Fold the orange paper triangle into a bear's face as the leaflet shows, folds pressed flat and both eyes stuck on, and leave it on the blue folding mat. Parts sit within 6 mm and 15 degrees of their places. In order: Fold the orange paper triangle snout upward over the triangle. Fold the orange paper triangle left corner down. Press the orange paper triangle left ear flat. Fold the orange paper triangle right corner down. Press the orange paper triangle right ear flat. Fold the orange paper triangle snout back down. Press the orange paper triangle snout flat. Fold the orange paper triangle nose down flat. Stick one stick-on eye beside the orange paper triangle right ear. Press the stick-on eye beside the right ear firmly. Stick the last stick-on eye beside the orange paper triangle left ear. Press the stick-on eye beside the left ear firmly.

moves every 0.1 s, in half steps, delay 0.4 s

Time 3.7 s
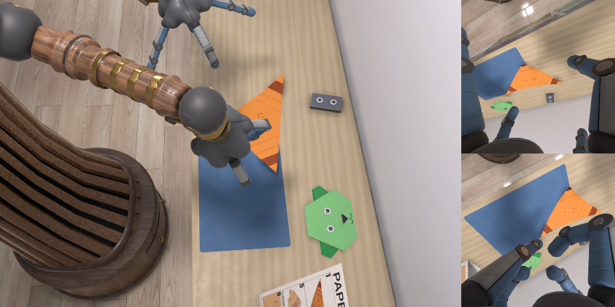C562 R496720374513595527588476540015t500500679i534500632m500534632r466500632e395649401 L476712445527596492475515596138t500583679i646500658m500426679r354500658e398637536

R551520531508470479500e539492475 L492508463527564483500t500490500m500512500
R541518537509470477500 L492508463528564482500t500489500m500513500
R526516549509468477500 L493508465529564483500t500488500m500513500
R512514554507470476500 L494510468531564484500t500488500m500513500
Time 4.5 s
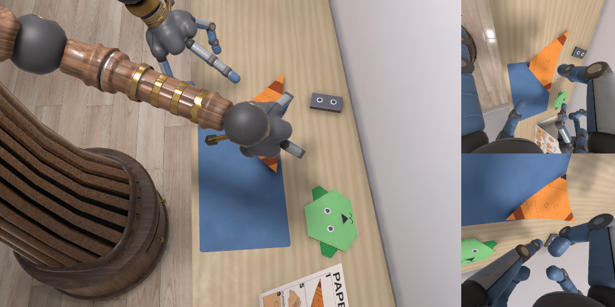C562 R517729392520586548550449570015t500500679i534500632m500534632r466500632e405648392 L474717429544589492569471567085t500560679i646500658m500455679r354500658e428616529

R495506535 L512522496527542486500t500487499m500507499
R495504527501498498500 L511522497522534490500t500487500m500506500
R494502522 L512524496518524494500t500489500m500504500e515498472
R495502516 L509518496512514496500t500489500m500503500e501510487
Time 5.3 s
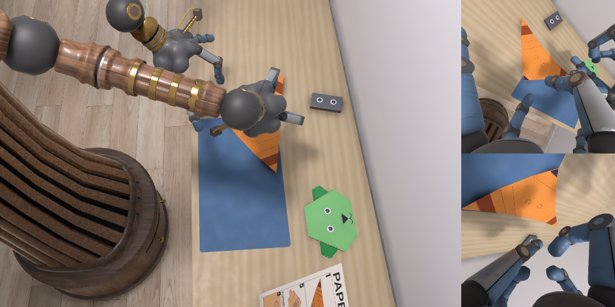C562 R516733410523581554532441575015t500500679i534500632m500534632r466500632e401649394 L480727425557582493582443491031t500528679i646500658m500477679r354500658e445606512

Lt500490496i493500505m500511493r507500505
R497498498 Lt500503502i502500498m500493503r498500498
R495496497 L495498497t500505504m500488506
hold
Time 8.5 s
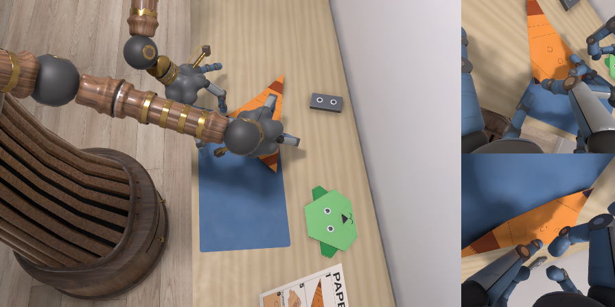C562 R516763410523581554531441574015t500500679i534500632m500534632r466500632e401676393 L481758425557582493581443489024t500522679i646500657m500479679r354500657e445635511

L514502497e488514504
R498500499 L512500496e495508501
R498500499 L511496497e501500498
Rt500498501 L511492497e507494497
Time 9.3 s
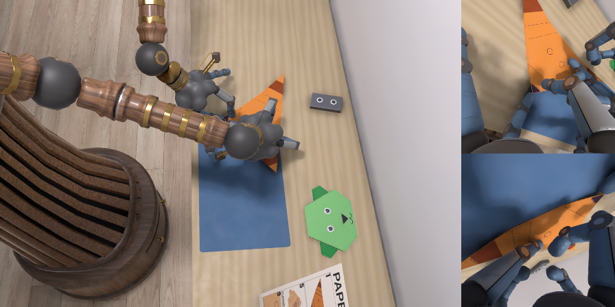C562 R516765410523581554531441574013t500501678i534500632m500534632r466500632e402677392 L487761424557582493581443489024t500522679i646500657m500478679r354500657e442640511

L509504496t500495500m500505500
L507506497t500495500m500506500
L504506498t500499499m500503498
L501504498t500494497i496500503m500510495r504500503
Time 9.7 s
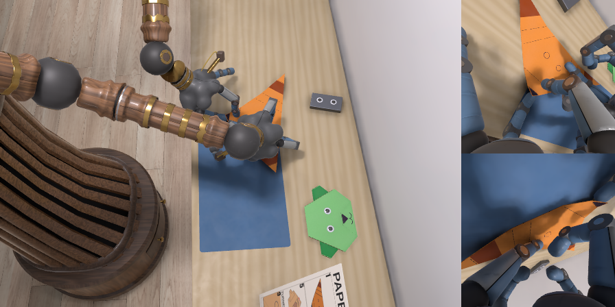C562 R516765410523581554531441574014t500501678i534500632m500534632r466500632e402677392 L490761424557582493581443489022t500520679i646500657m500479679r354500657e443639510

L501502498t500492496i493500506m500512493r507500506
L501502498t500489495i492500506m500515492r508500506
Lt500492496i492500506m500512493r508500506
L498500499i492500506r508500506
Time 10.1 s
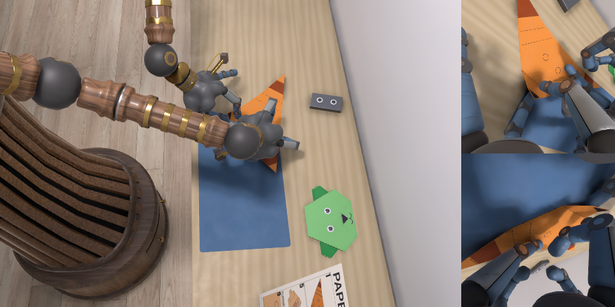C562 R516765410523581554531441574014t500501678i534500632m500534632r466500632e402677392 L491762424557582493581443489011t500516678i646500657m500485678r354500657e443640509

Li492500505r508500505
Rt500498502 Li492500505r508500505
Li492500505r508500505
Rt500497502 Li493500504r507500504
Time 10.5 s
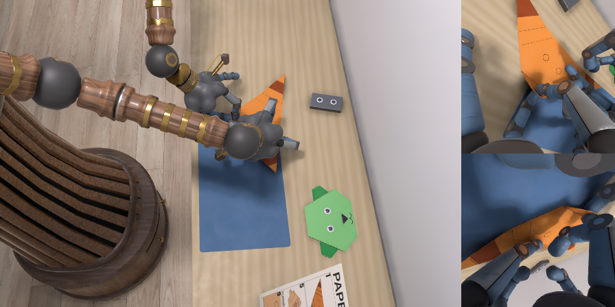C562 R516765410523581554531441574014t500501678i534500632m500534632r466500632e402677392 L492763424557582493581443489000t500509676i637500664m500493674r363500664e443640509

Lt500494496i493500504r507500504
R498498499t500496502 Li493500504r507500504
R498490499
R498480499t500496502 Li494500503r506500503
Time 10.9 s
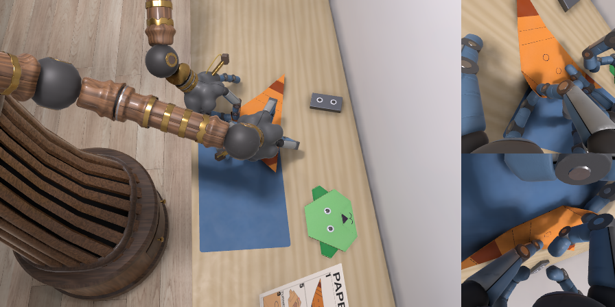C562 R516765410523581554531441574013t500501678i534500632m500534632r466500632e402677392 L492763424557582493581443489000t500509676i627500671m500493674r373500671e443640509

R497470498t500499500
R497460493t500502499e503492511
R493452470502496501500
R490448443503492499500t500502499
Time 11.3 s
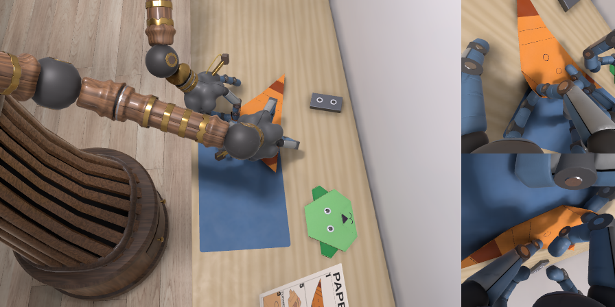C562 R516764410523581554531441574016t500498680i534500632m500534632r466500632e401677393 L492763424557582493581443489000t500509675i620500675m500493674r380500675e443640509

R488446423503492499500
R486442415504490500500e523500477 L498494496
R478452409504490500500e526500473 L498474496
R467466408504490500500e519506465 L498450496499498497500
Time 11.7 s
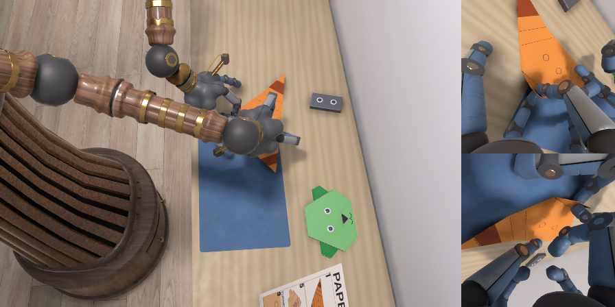C562 R515755406522581555530441575015t500499679i534500632m500534632r466500632e400677393 L492763424557582493581443489000t500509675i617500676m500493674r383500676e443640509

R459480405507490500500e514510457 L498426492499498495500
R456488403507490500500e514512454 L498416485496494491500
R453490404504490500500e514510454 L495432466481474489500
R453492404504490500500e515508453 L493450449464452485500
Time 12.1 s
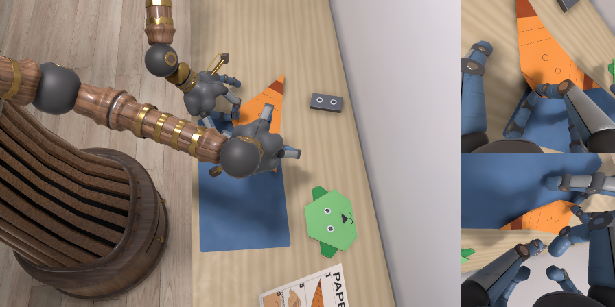C562 R511744387519579558525439575015t500500679i534500632m500534632r466500632e402679387 L492759424557582493581442490000t500509675i617500676m500493674r383500676e444637511

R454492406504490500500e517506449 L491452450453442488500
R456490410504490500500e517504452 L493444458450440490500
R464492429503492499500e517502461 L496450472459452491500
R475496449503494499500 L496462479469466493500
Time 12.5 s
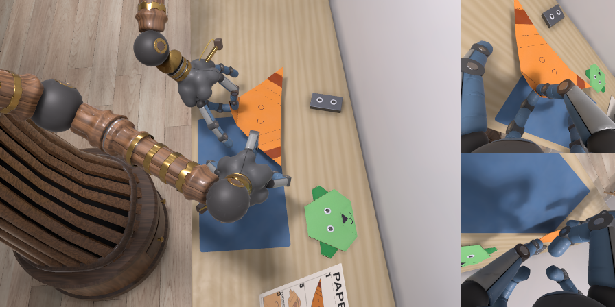C562 R501741366515577562519436575015t500500679i534500632m500534632r466500632e403682378 L492744418564577493577437507000t500509675i617500676m500493674r383500676e440641513

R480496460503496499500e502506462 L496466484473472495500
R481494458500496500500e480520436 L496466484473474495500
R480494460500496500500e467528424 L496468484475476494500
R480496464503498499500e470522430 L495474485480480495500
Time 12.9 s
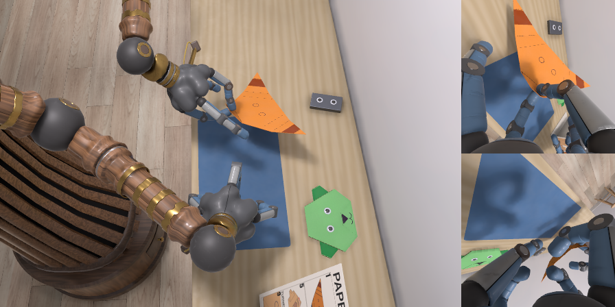C562 R493740349511575565514434574015t500500679i534500632m500534632r466500632e405683369 L491732410570571495561443555000t500509675i617500676m500493674r383500676e429656513

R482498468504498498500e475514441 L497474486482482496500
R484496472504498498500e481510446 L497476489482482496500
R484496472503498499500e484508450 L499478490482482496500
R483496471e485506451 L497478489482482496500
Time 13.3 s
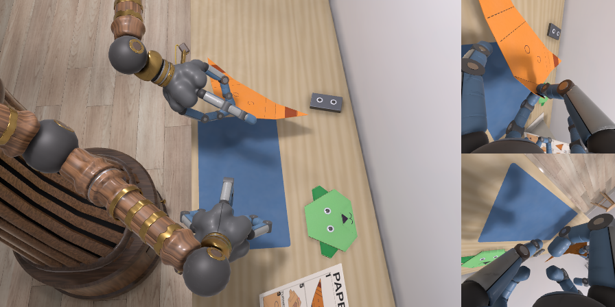C562 R489739340509575566511434574015t500500679i534500632m500534632r466500632e399688355 L491725407573568496547455576000t500509675i617500676m500493674r383500676e422663511

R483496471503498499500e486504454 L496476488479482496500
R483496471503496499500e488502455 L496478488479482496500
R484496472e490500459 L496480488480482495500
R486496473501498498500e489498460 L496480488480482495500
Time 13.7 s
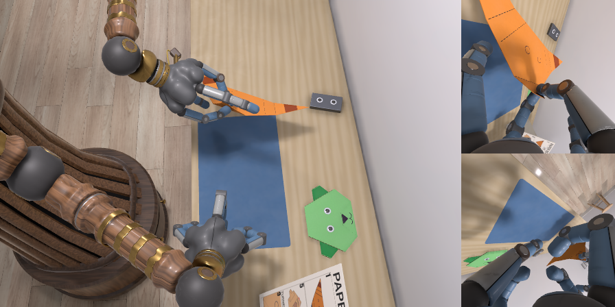C562 R486738333508574567510432573015t500500679i534500632m500534632r466500632e394690343 L491720404575566496534466588000t500509675i617500676m500493674r383500676e417669508

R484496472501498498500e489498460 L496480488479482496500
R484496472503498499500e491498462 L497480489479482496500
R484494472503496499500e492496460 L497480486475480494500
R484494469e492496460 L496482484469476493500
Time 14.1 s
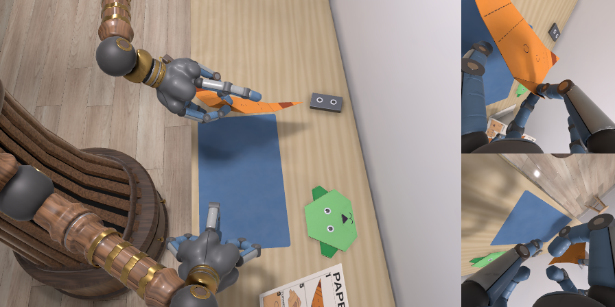C562 R482738326507573568508431572015t500500679i534500632m500534632r466500632e390691334 L490715401578563497520480596000t500509675i617500676m500493674r383500676e412674504

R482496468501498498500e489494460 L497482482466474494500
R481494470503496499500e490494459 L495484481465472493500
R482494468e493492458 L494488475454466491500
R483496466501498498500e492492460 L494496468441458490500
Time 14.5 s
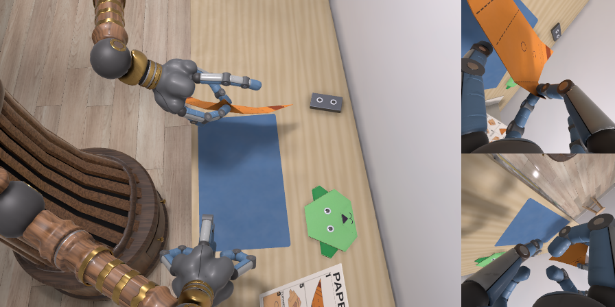C562 R479737320505572569506430572015t500500679i534500632m500534632r466500632e387690326 L490711398580560497505499600000t500509675i617500676m500493674r383500676e404681498

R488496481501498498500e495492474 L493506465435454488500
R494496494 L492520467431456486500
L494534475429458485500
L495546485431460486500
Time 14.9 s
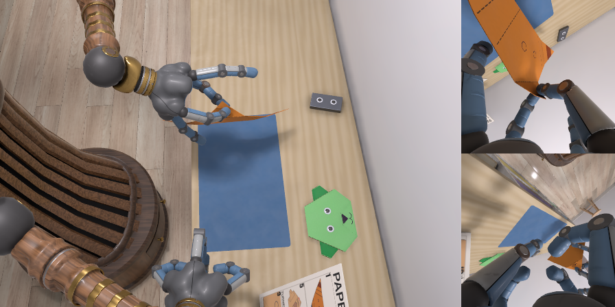C562 R476736312504571570504429571015t500500679i534500632m500534632r466500632e384689317 L490708392583555499481532593000t500509675i617500676m500493674r383500676e391689486

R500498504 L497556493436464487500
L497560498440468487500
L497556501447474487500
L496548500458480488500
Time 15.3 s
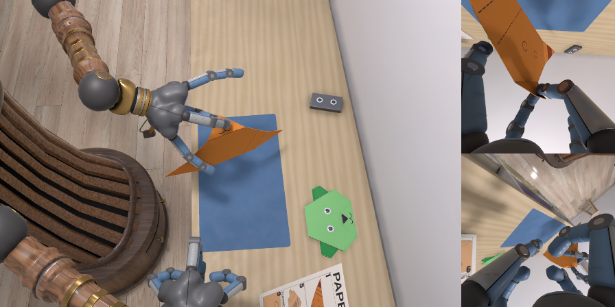C562 R475736310504570571503429570015t500500679i534500632m500534632r466500632e384689316 L489714385588548501459574553000t500509675i617500676m500493674r383500676e373695473

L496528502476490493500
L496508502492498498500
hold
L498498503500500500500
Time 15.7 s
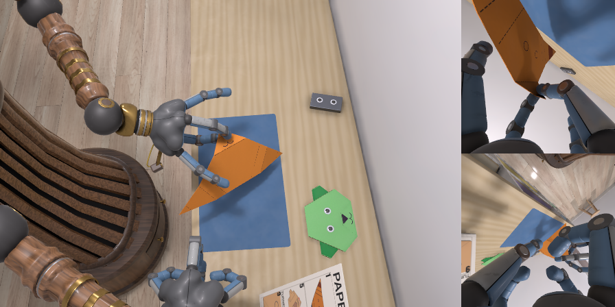C562 R475736310504571571503429570015t500500679i534500632m500534632r466500632e384689316 L489726385592539503461592506000t500509675i617500676m500493674r383500676e369696471

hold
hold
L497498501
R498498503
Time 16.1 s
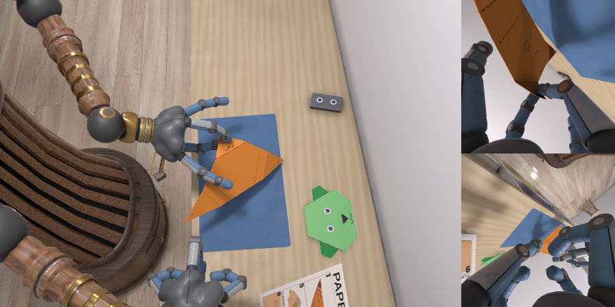C562 R475736310504571571503429570015t500500679i534500632m500534632r466500632e384689316 L489729384593537503463593499000t500509675i617500676m500493674r383500676e370696472

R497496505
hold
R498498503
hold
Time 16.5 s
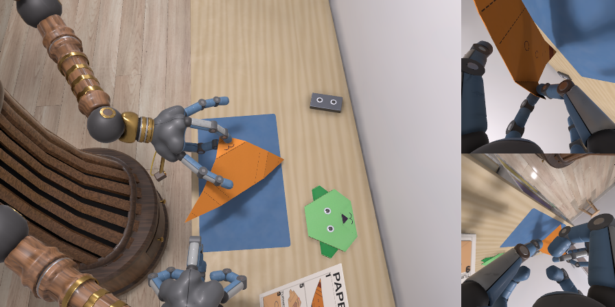C562 R475736310504571571503429570015t500500679i534500632m500534632r466500632e384689316 L489729384593537503463593499000t500509675i617500676m500493674r383500676e369696471

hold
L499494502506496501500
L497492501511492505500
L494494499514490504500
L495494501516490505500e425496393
